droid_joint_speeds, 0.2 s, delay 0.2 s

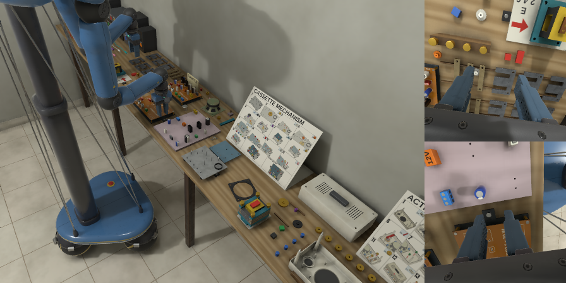R joints -22 -7 97 0 -91 -69, 371 -100 56, 0 1 -100, -100 -2 0, 28. L joints 23 8 103 0 -111 -23, 446 369 181, 0 0 -100, 0 100 0, 60. Torso joints 845. Base. Camera -253 -1360 1068, 46 60 -65, 82 -58 4

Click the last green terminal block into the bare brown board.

[0.83, 0.19, -0.19, 0.00, 0.01, -0.83, 0.71, -0.01, 0.00, 0.01, 0.00, 0.00, 0.00, 0.37, 0.000, 0.000, 0.000, 0.00]
